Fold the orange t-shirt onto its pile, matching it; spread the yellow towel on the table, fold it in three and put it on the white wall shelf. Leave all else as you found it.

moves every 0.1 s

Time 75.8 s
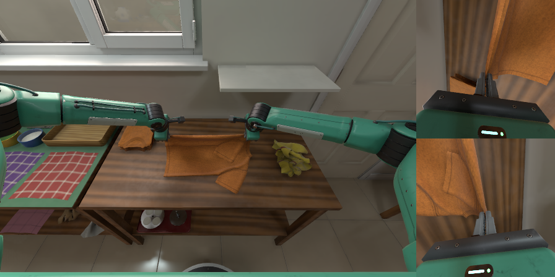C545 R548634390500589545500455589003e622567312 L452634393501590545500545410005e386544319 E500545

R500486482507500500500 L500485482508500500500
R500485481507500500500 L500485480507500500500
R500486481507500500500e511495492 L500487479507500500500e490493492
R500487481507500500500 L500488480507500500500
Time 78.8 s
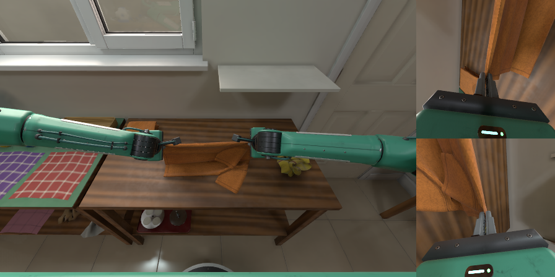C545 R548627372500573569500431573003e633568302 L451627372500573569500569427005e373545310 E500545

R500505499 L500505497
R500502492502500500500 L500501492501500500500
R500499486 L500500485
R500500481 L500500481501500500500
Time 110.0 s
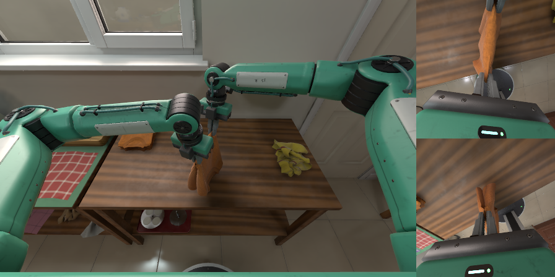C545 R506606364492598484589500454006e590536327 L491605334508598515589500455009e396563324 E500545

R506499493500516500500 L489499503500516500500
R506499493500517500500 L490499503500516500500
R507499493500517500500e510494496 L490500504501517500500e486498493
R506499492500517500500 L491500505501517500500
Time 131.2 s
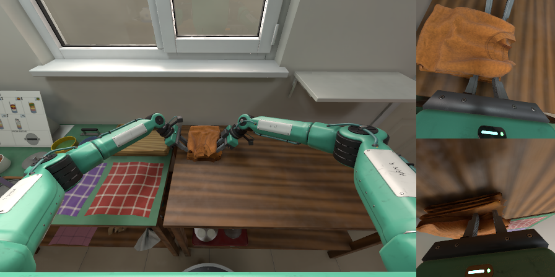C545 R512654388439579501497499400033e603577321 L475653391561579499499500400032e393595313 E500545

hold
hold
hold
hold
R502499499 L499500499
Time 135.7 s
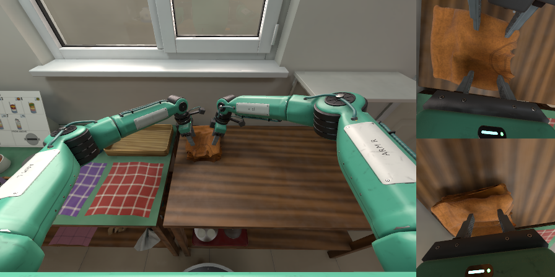C545 R509645393476597501496500400055e583559330 L481644395525597500499500400055e408580325 E500545

R501507499 L499507499
R502506499 L498506499
R503505499 L498505499
R504504499 L497504498
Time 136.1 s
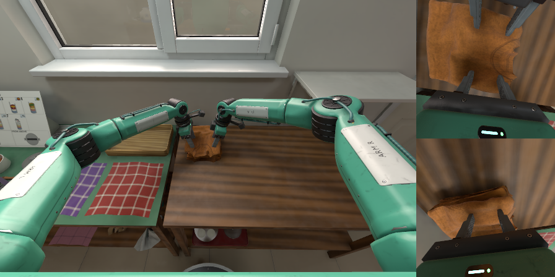C545 R509648393476597501496500400055e583561330 L481647395524597500499500400055e408582325 E500545

R504503499 L497504498
R504504499 L497504499
R503505499 L498504499
R502505499 L498505499
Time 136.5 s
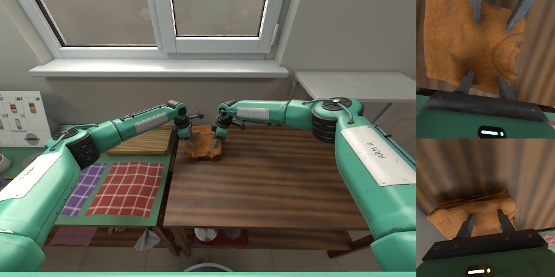C545 R511651394476597501496500400055e584562330 L480649395524597500499500400055e407583324 E500545

R501504498 L498504499
R501503498 L499503499
hold
hold
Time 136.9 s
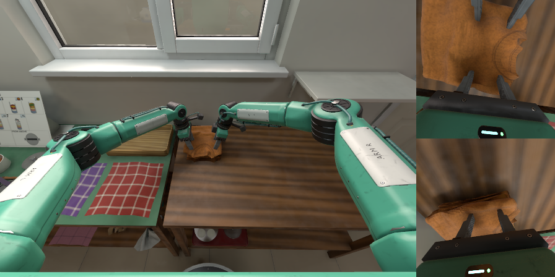C545 R511652393476597501496500400054e584563330 L479651395524597500499500400055e407584324 E500545

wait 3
R500495499 L500495499
R500489499 L499489499
R501482499 L499482499
R501477499 L500477499e500487504
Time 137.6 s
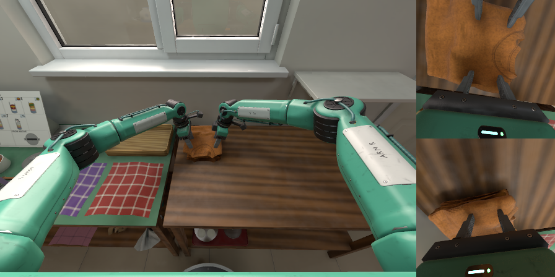C545 R511649393476597501496500400055e585560329 L479647395524597500499500400055e406582324 E500545

R501474499 L500474499
R502475498500499499500 L499475498500500501500
R505478494501493498500 L496479494499496502500
R508480489502487497500 L493480489498492503500
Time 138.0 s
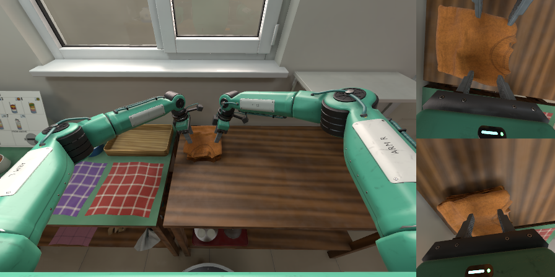C545 R512640393477597501497500400055e587554329 L479639394523597500500500400055e404576325 E500545

R514480481502484496500 L489481479498490504500
R519480472502484496503 L485481470499490504500
R524480465502484496500 L481481463499490504500
R528480459502483496500e533478486 L479480457498490504503e467488485
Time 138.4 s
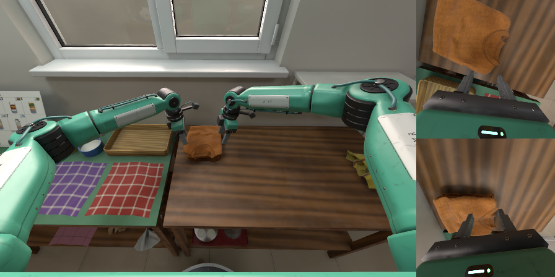C545 R519631382483598499522503403058e597547326 L472630383517598502516499401055e393573321 E500545

R531480456501483496500e535477483 L478481452498489504500
R533481453501484496500 L475482448498489505500
R533482452501484496500 L475483447498490504500
R532483452502483496500 L476484448497490504500
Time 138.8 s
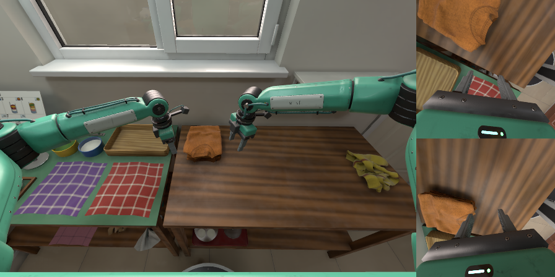C545 R532623364488599498545504411058e613537317 L462623363511599503531499405058e378568313 E500545

R531485454502483496500 L477486451497490504500
R529487458501484496500 L478487454498490504500
R526489463501484495500 L480489459498490505500
R522490469501484495503 L483491465498490505503e486491487
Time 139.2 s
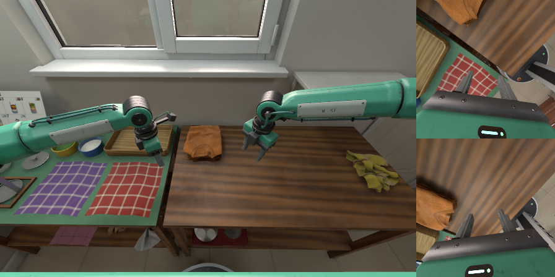C545 R544618346494600499565503424058e626533307 L453618344505600502545499411058e367565304 E500545

R516493478502484496500e509493489 L488494475498490504500
R511496486501484496500 L492496484498490504500
R505497493501490497500 L496497492
L499499497499498501500
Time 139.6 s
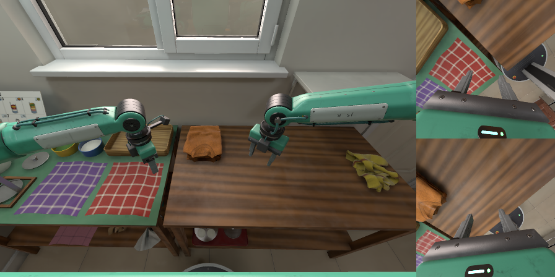C545 R549616340500600501579501439061e629530303 L449616337500600500556500417061e364562302 E500545

hold
hold
hold
hold
B500498500
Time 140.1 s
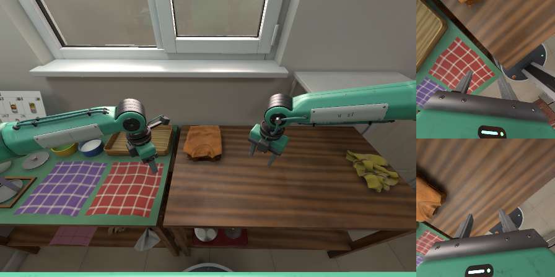C545 R549616340500600501579500439061e629530303 L449616337500600500556500417061e364562302 E500545

B499493500
L501499499 B498485500
B497477500
B497469501
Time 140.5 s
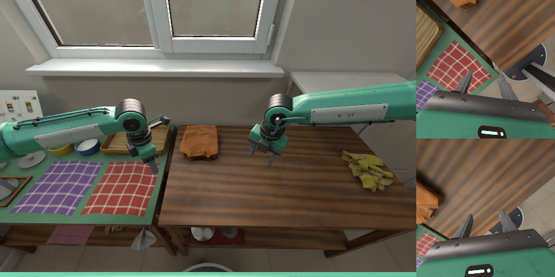C545 R550616340500600501579500439061e629530303 L450616337500600500556500417061e364562302 E500545

B496462501
R501500499 B495454500
B494448500
B494443500
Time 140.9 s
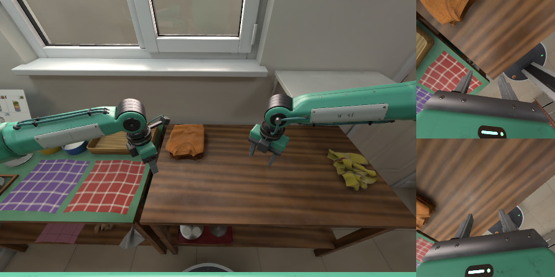C545 R549616340500600501579500439061e627530303 L449616337500600500556500417061e362562302 E500545

B493438500
B493433500
B493430501
B492427501
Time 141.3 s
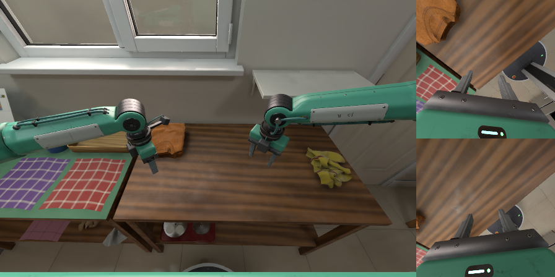C545 R549616340500600501579500439061e630530303 L449616337500600500556500417061e365562302 E500545

B492428500
B492427500
B492427500
B492427501
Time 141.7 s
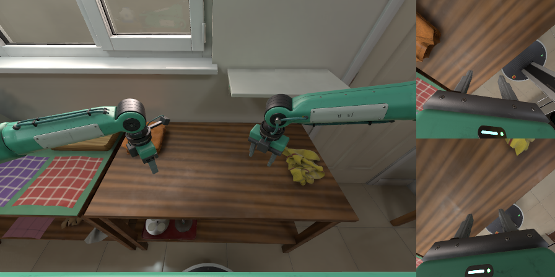C545 R549616340500600501579500439061e626530304 L449616337500600500556500417061e361562302 E500545

B492430501
B493434500
B493437500
B494442500
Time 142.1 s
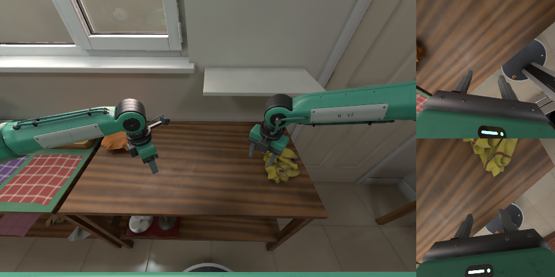C545 R549616340500600501579501439061e626530304 L449616337500600500556500417061e361562302 E500545

B494449500
B495454500
B496461501
B496468500
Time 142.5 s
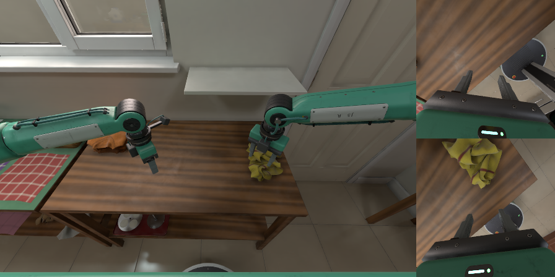C545 R549616340500600501579501439061e629530303 L449616337499600500556500417061e364562302 E500545

B497475500
B498483500
hold
hold
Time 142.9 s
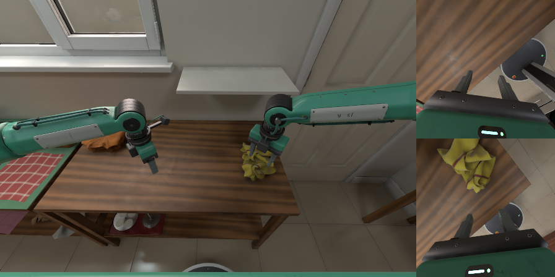C545 R549616340500600501579501439061e628530303 L449616337499600500556500417061e363562302 E500545

hold
hold
hold
hold
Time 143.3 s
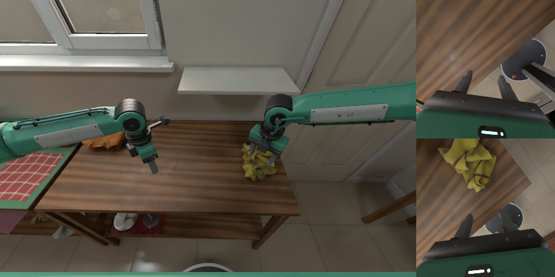C545 R549616340500600501579500439061e629530303 L449616337500600500556500417061e365562302 E500545

hold
hold
R500501502502493500497 L504501500499495497497
R500504506503487499500 L509502501498491494500
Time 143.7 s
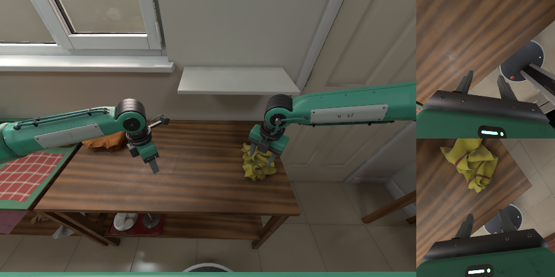C545 R549616341500600502583501444058e630530303 L450616337502600499560498420058e365563302 E500545

R501509512504484499497 L517505502498489493500
R501513517504483499495 L523508504498489493500
R501517521504483499500 L529511506498489492500
R501519525504483499500 L534512508498489492496
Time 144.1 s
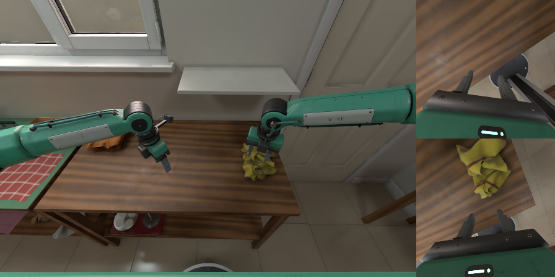C545 R549622348500600507594502466053e628533306 L460620339514599497571488430054e368567304 E500545

R502521527504484499500 L537514508498488493500
R502522529505483499495e490511511 L541515509498488493500e523516518
R501521529505483499500 L543516509498489492500e524515517
R500519528505484499497 L543517510498489492497
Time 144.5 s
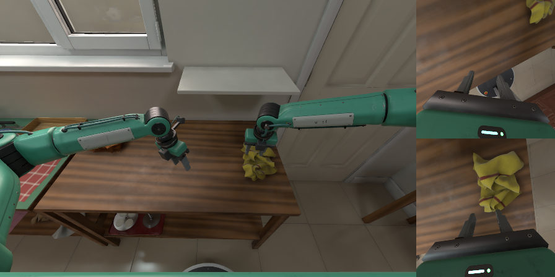C545 R550631359499599513599502487048e624538310 L475626343523597497579479442054e377573311 E500545

R500518527504484499500 L543517509498489493500
R500516525504484499500 L542516509499489493500
R500513524504485499500 L539515509499489492500
R500512523503486498500 L536514508498489492497
